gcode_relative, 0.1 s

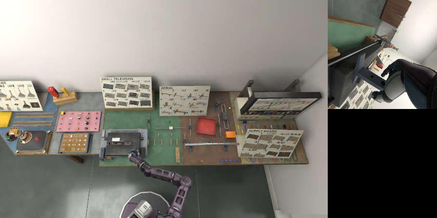R 438 225 935, 86 44 -27, -46 89 0, 27, tips 13 12 104, 12 66 105, 5 37 62, -8 34 55, -18 32 50. Base. Camera 141 -98 2472, 41 13 -90, 33 -95 1

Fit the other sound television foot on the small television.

G91 G1 X-0.3 Y-0.2 Z-11.3 A0.0 B-0.3 C-0.5 S27.3
